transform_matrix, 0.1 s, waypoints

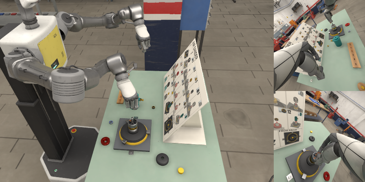R 578 -211 169, 4 -5 -100, 52 -85 7, 0, tips 19 43 122, 19 58 124, 7 49 68, -11 46 60. L 571 219 234, 0 0 -100, -54 84 0, 14, tips 16 -29 122, 18 -72 124, 7 -47 80, -11 -43 72. Base. Camera 729 -917 910, -13 74 -66, 99 14 -4
right matrix: 0.854 0.518 0.043 0.578 0.520 -0.853 -0.053 -0.211 0.010 0.067 -0.998 0.169; gripper: 0.000; thumb: 0.019 0.043 0.122; index: 0.019 0.058 0.124; middle: 0.007 0.049 0.068; ring: -0.011 0.046 0.060
left matrix: -0.842 -0.540 0.002 0.571 -0.540 0.842 0.002 0.219 -0.003 0.001 -1.000 0.234; gripper: 0.014; thumb: 0.016 -0.029 0.122; index: 0.018 -0.072 0.124; middle: 0.007 -0.047 0.080; ring: -0.011 -0.043 0.072
base: 0.000 0.000 0.000

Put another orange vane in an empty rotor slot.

right matrix: 0.876 0.481 0.040 0.588 0.483 -0.874 -0.062 -0.235 0.005 0.074 -0.997 0.157; thumb: 0.018 0.050 0.119; index: 0.020 0.051 0.120; ring: -0.011 0.046 0.061
left matrix: -0.834 -0.552 -0.001 0.572 -0.552 0.834 0.002 0.219 0.000 0.003 -1.000 0.234; gripper: 0.015; thumb: 0.016 -0.030 0.122
